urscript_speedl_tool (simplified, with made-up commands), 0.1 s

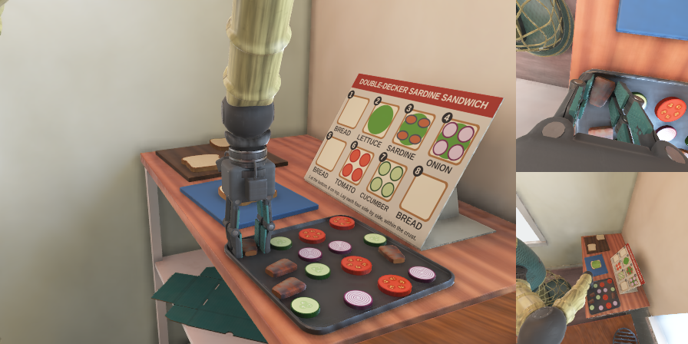R -16 371 734, 0 100 0, 94 0 35, 38. Base. Camera 394, 0 32 95, 100 0 0

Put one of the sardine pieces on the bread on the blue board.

speedl(in_tool([-0.002, -0.005, -0.014, 0.04, -0.01, 0.00]), a=5)
rq_move(168)
set_base([0.000, 0.000, 0.00])
